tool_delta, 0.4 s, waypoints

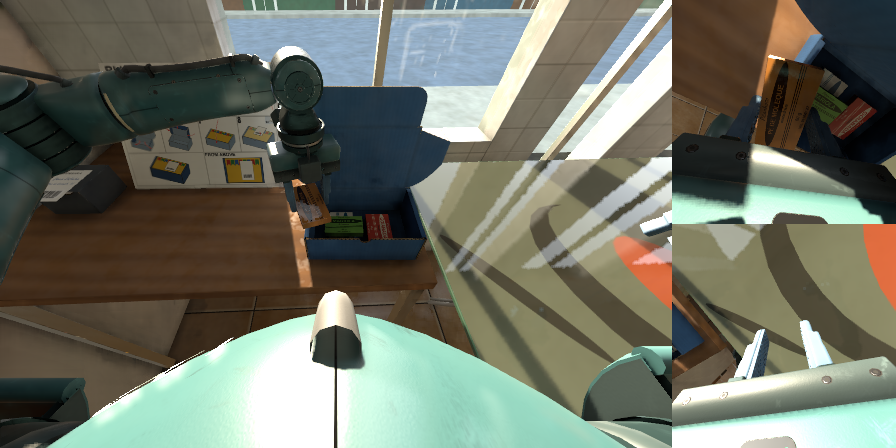R 513 269 216, -23 96 18, 91 28 -30, 40. L -53 302 326, -1 100 -1, 94 1 33, 54. Base. Head 0 49. Camera 414, 0 75 66, 100 0 0

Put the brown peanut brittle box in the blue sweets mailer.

R500500500500500500500 L457653499500500539489
